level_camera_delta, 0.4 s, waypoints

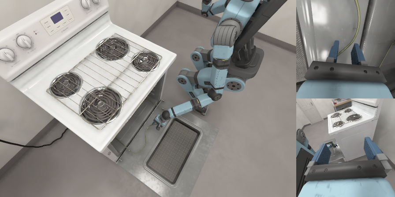R 366 537 1225, -72 13 -68, -68 4 73, 94. L 102 1290 449, -46 87 -17, -76 -28 59, 36. Camera 1354, 3 87 48, 100 -3 0

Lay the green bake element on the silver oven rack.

R500500500 L426501472465491510500
